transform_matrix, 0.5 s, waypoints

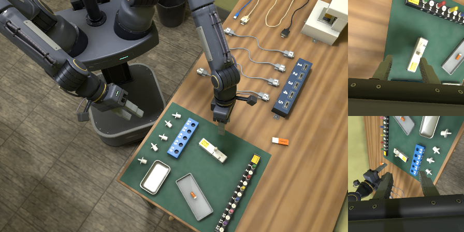R 530 29 259, 39 55 -74, -38 -63 -68, 52. L 613 326 120, 33 -1 -94, 70 -67 25, 54. Camera 935 40 1084, -39 12 -91, 33 95 -2
right matrix: 0.838 -0.379 0.393 0.530 -0.545 -0.632 0.551 0.029 0.039 -0.676 -0.736 0.259; gripper: 0.052
left matrix: 0.631 0.702 0.331 0.613 0.746 -0.666 -0.010 0.326 0.213 0.253 -0.944 0.120; gripper: 0.054

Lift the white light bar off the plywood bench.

right matrix: 0.840 -0.197 0.506 0.555 -0.475 -0.718 0.508 0.071 0.263 -0.667 -0.697 0.248; gripper: 0.044
left matrix: 0.805 0.494 0.327 0.682 0.460 -0.869 0.182 0.287 0.375 0.004 -0.927 0.078; gripper: 0.051
